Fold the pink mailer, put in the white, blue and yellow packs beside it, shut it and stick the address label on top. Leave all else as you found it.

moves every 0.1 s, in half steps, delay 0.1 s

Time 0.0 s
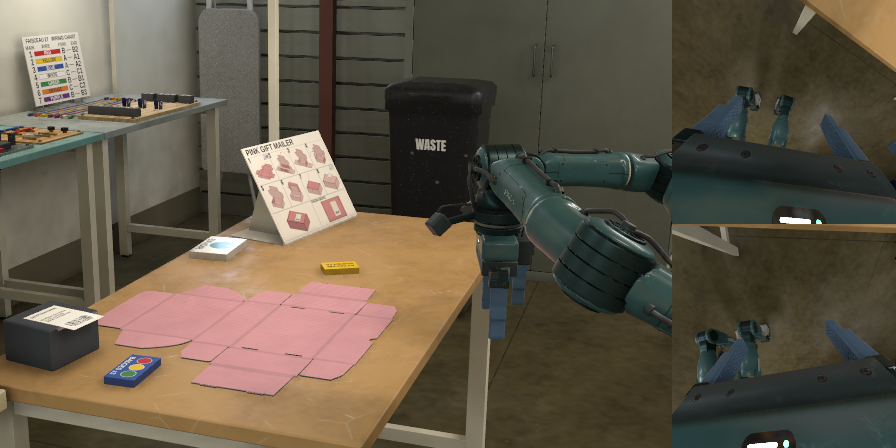C515 R579639650499600500507501600110e651590672 L556620565500600500507500600110e572577493

hold
B501499500
B503497499
B505493497
B508489495
B511486494
B513483493
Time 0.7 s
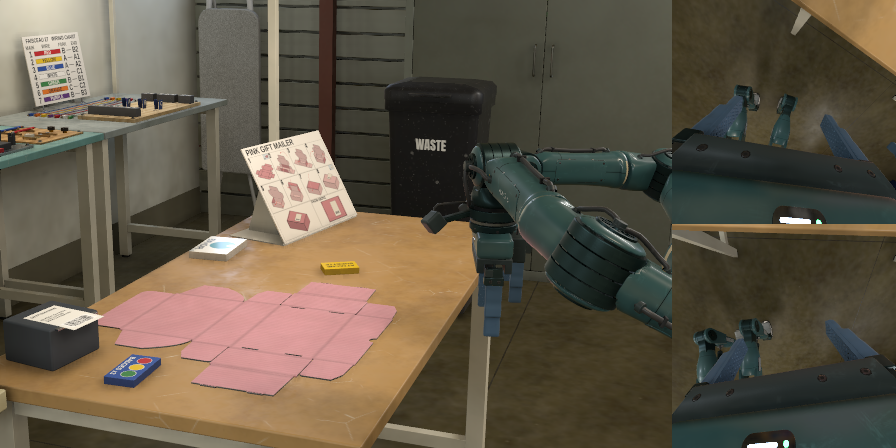C515 R578638655499600500508500600110e650590677 L554620569500600500508500600110e569577498

B515480492
B518477491
B520474490
B522471488
B523469487
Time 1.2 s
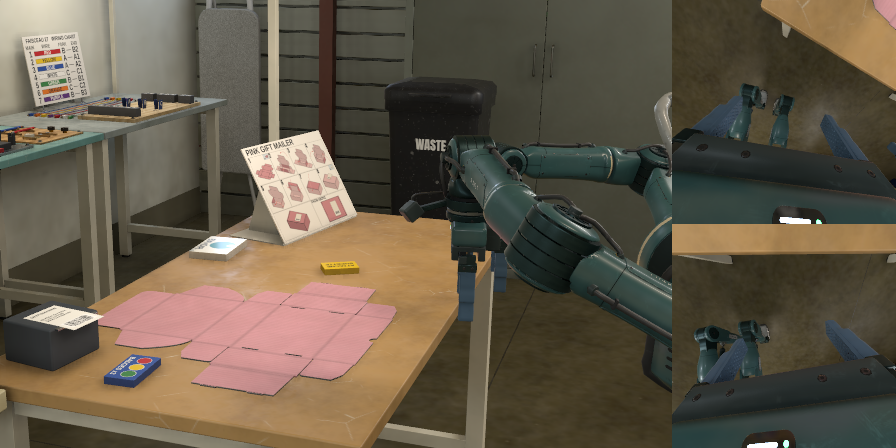C515 R573639670499600500511500599110e646590691 L546620586500600500511500599110e558577515

B525467487
B527465486
B528463485
B528462485
B529461485
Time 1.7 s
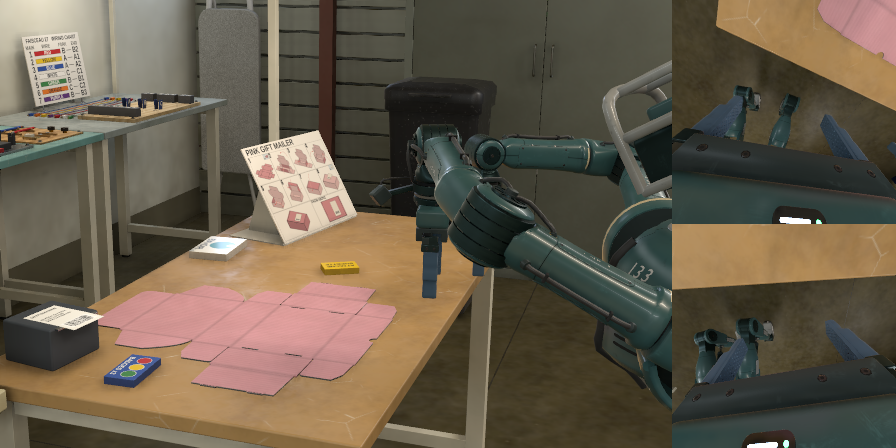C515 R567639695499600500517501599110e641590712 L536620611500600500516500599110e544577541

B530461484
B530461484
B529461484
B530460484
B530461484
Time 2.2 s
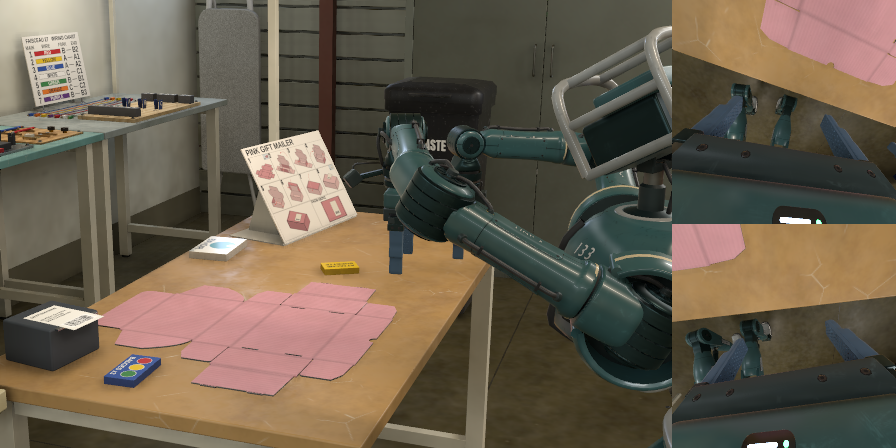C515 R563638722499600500522500597110e637590735 L527620641500600500522500598110e530577570

B529462485
B527463485
B526465486
B525467487
B524469487
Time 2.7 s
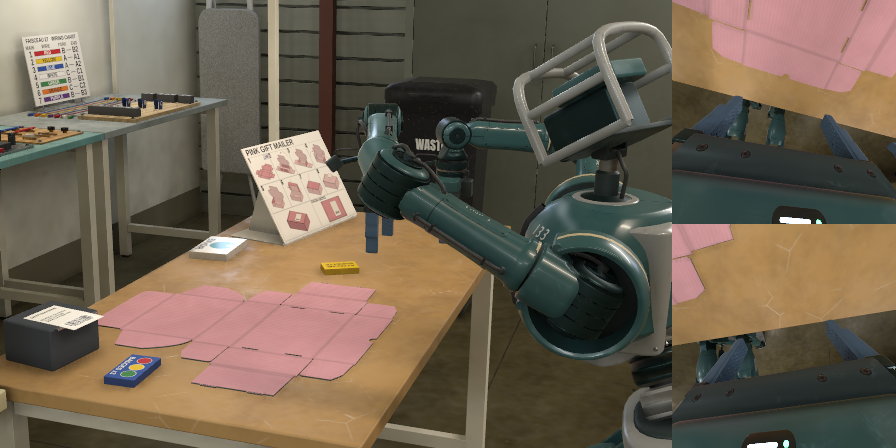C515 R560639749499600500528501596110e635590757 L519620670500600500528500596110e519577598

B522471488
B520473489
B518477491
B516480492
B513483493
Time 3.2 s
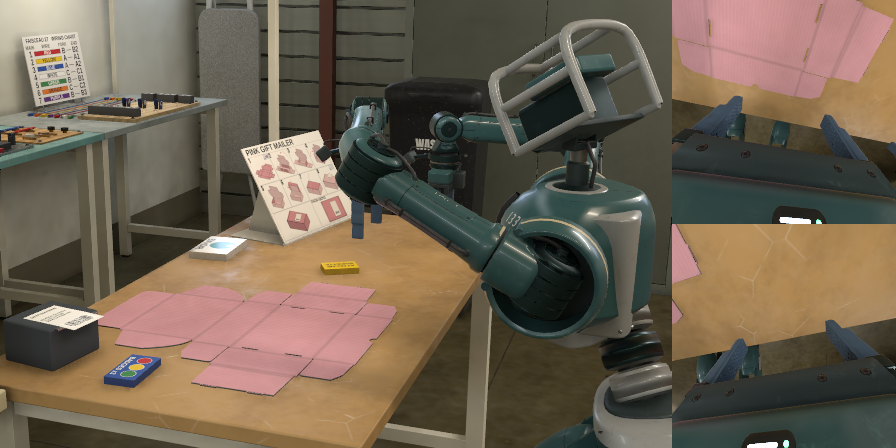C515 R558639768499600500532501595110e634590772 L515620691500600500532500595110e512577618

B511485494
B508489495
B506493497
B503497499
hold
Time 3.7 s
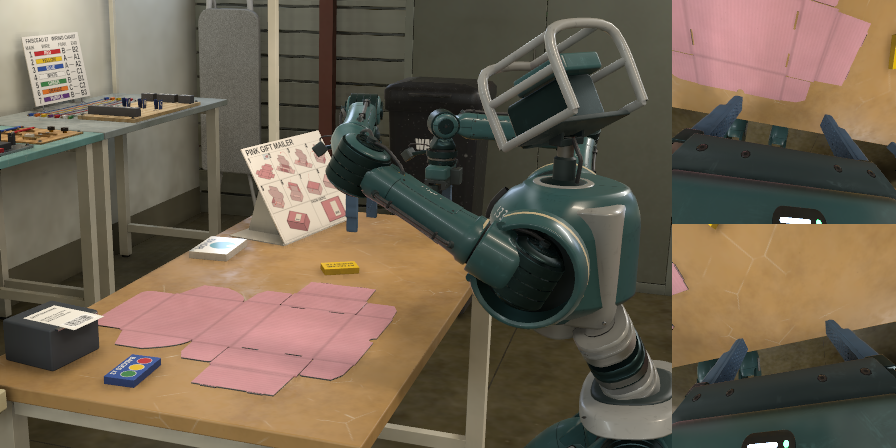C515 R558639776499600500533501594110e634590778 L513620699500600500533500594110e510577625

hold
L469524477
L438550453
L423560441
L425560441
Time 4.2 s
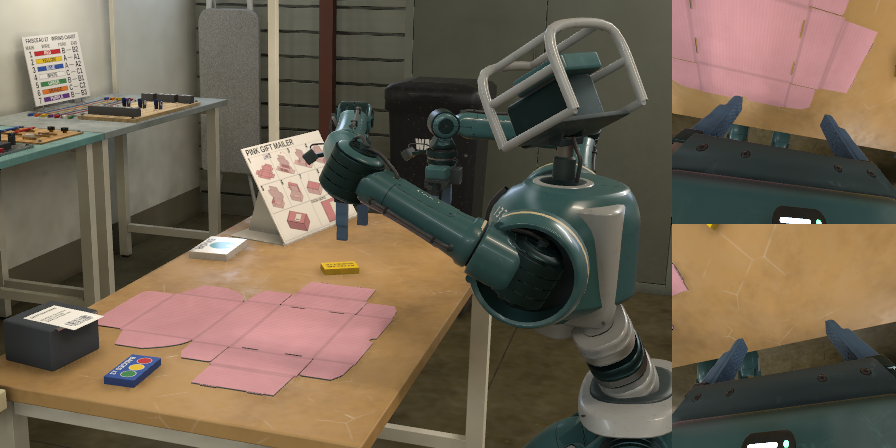C515 R558639776499600500533501594110e634590778 L504627693500600500533500594110e504583617

L426558445500498500500e477530444
L424560443
L426558445
L426558445
L432552449
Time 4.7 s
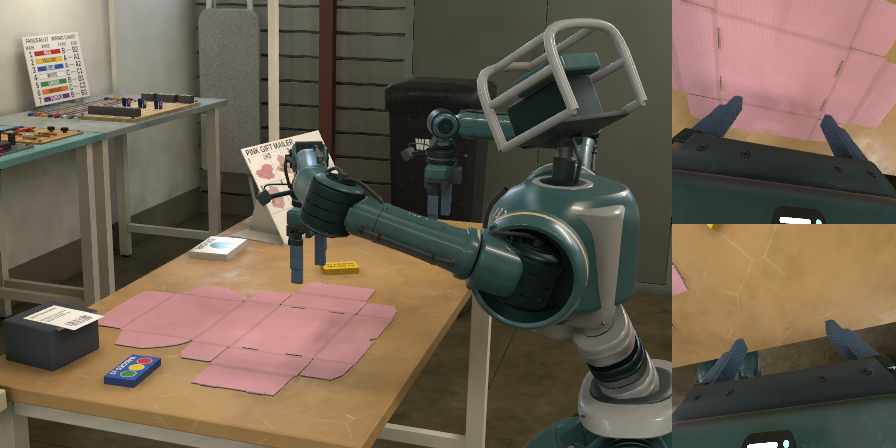C515 R558639776499600500533501594110e634590778 L484643677500600500532500595110e499592603

L444544458
L466526475
L489508491
hold
hold
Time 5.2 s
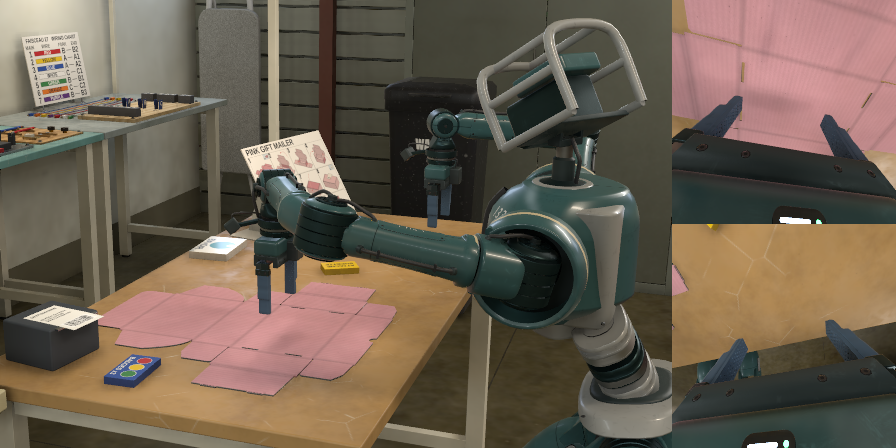C515 R558639776499600500533501594110e634590778 L474651670500600500532500595110e497596598

hold
hold
L501500502
hold
L501500502
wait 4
R496504501501500502500
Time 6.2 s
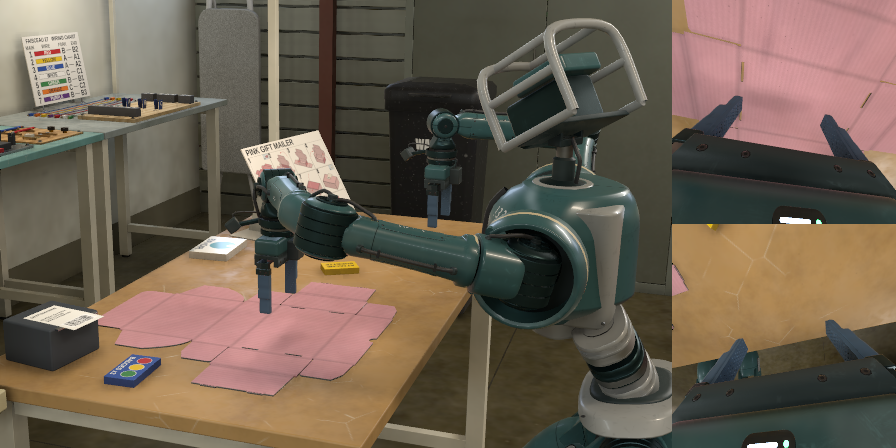C515 R558639776499600500533501594110e634590778 L475651670500600500532500595110e497596599

R491510503502500506500
R483518506503498509500
R477522508504498513500
R469528508506498517500e504520505
R461532509507496521500e502522506
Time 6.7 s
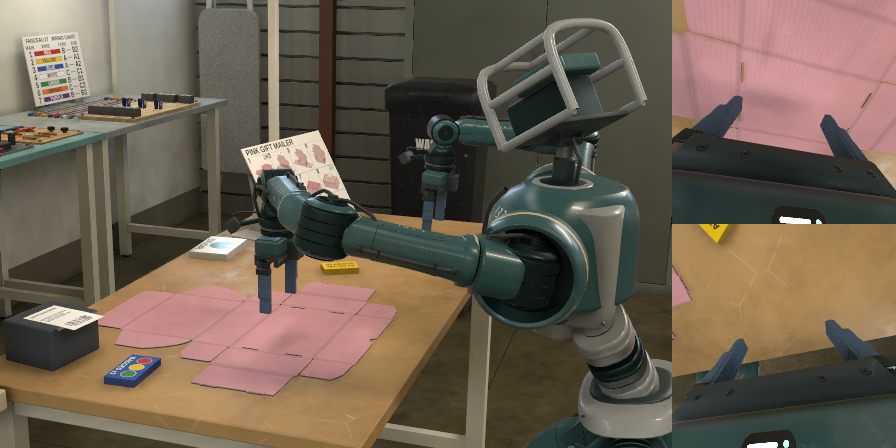C515 R553644777489599503532501595110e634595779 L475650670500600500532500595110e497596599

R452534508508494525500e503534508
R445534506508492531500e504544507
R435530503510490537500e502544506
R425522496511488540500e498546507 L500498500
R416514490513486544500e492550507
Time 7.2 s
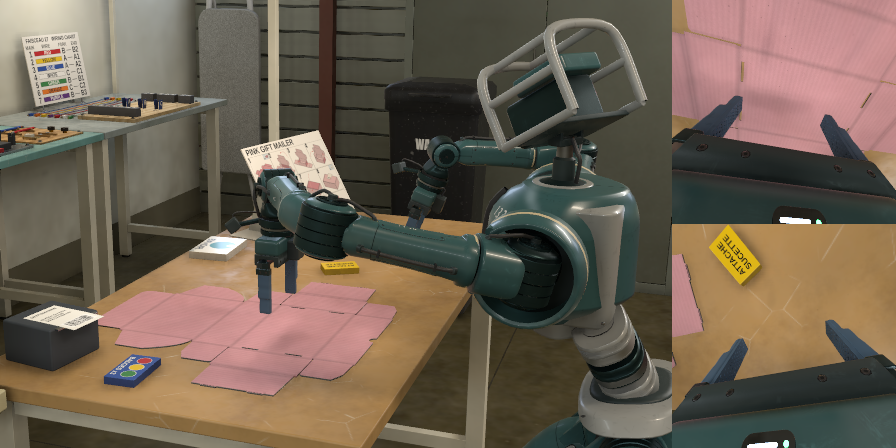C515 R537652778460591509524501597110e634605781 L475650670500600500532500595110e497596599

R410504482513482551500e489550506
R405490469514478554500e491552503 Le502494499
R402474455513474559500
R403454438513470565500e484554501
R408436421515466569500e472556499
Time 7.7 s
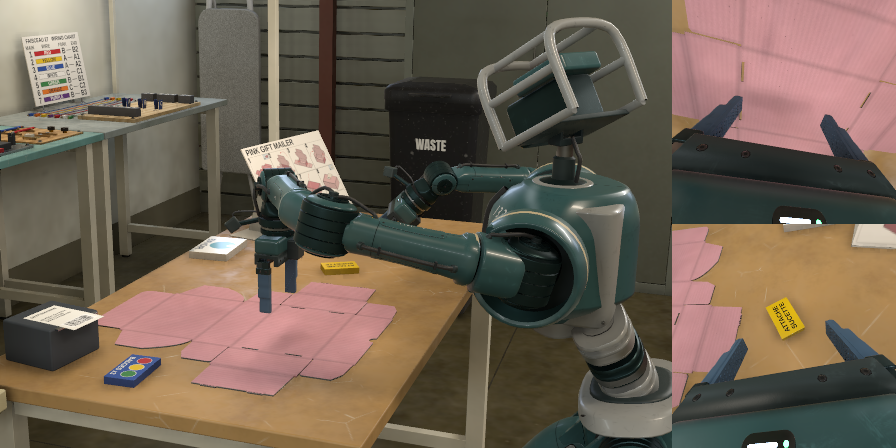C515 R513647768419558505503496600110e630621782 L475650670500600500532500595110e498595599

R416410406518460572500e466556499
R422386393522456579500e451556498
R438368384527454582500e440554497
R459362372534452581500e429546494
R481366356538450580500e418534494
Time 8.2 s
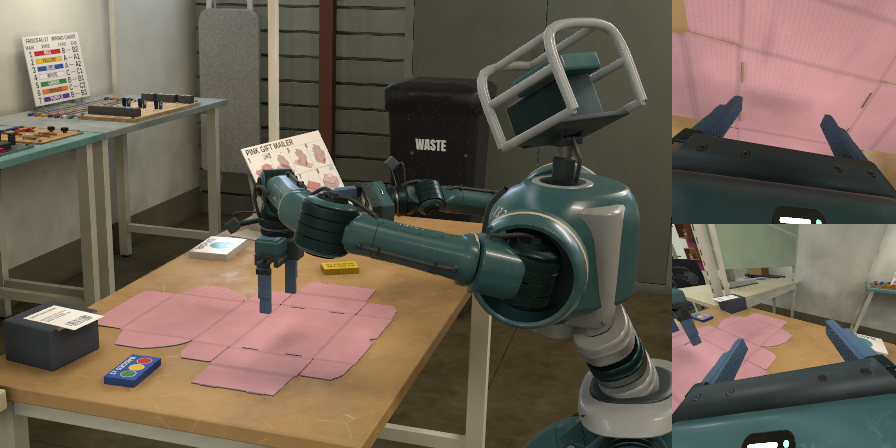C515 R495617739404495473476465591110e616635781 L475650670500600500532500595110e498595599

R507376337542446581500
R534396324545444578500e403512488
R560422313551442576500e399500483
R580456311556440574500
R595488318560438573500
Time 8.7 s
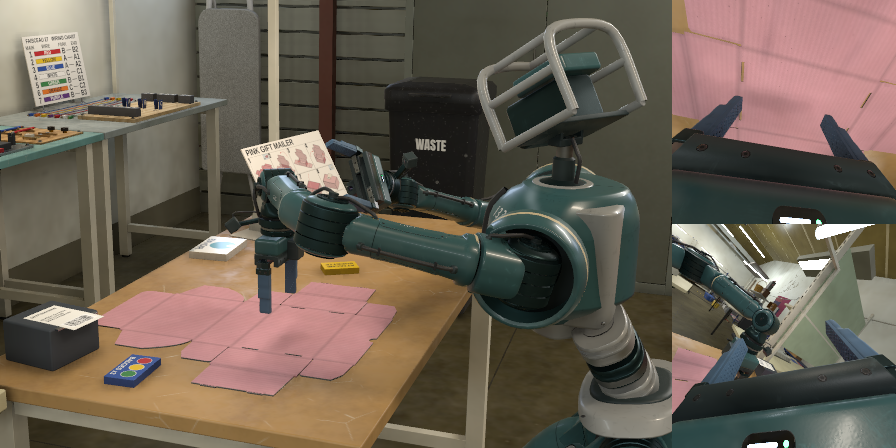C515 R506593691451464420481415550110e590637777 L475650670500600500532500595110e498595599

R605524334565436569500e403458474
R605558355571438567500e408450470
R596586383574442564500e415440467
R581604416575446559500
R561610450574450555500
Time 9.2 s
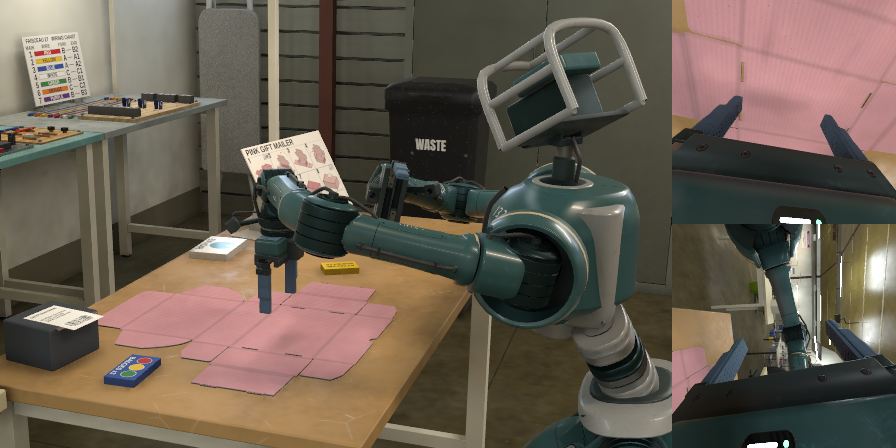C515 R532610656514515402529405489110e566623769 L475650670500600500532500595110e498595599

R543610477572454552500
R525602500569460549500
R508592518563464544500e467418465
R496576531560468539500e473422463
R486564541557472538500e479430463
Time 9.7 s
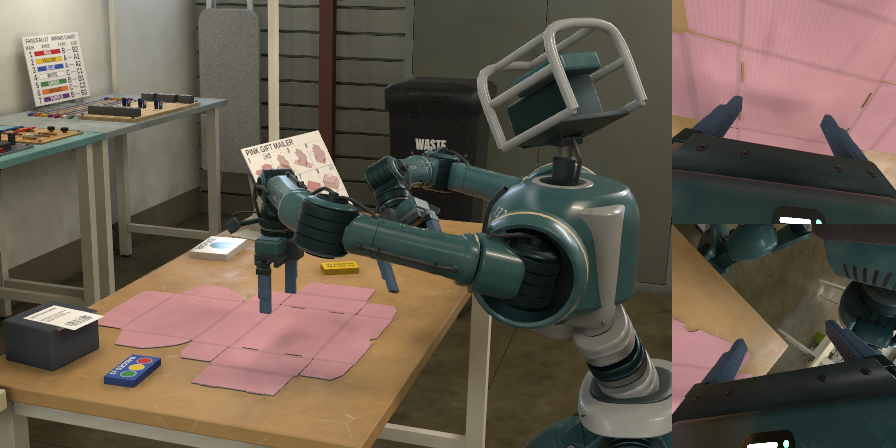C515 R538637657524576439573445460110e555603759 L475650670500600500532500595110e498595599

R480552547554476535500e486436465
R475540551550480530500e491442467
R472528549546482525500e492450469
R473516545539486521500e495456472
R475510540534488518500e499462477
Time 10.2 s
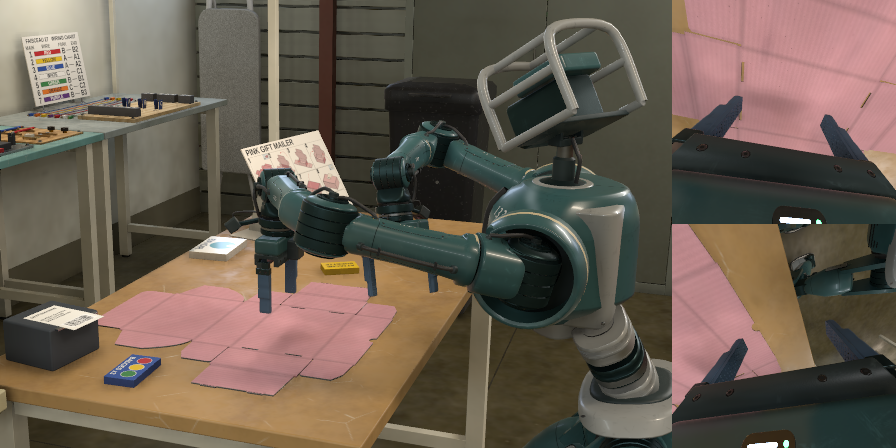C515 R531646670509598482591485461110e552588750 L475650670500600500532500595110e498595599

R480506534529490516500e500468481
R485502524520494510500e501476485
R489500516513496508500
R495500510508498504500
R499500504
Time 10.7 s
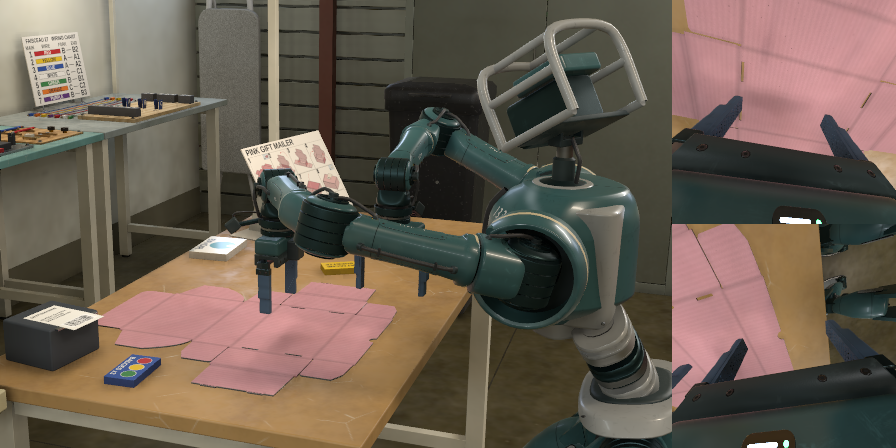C515 R527647677500600500594500465110e553583747 L475650670500600500532500595110e498595599

hold
hold
R499504498500500500495
R500508500500500500481
R500510500
R500512500500500500476
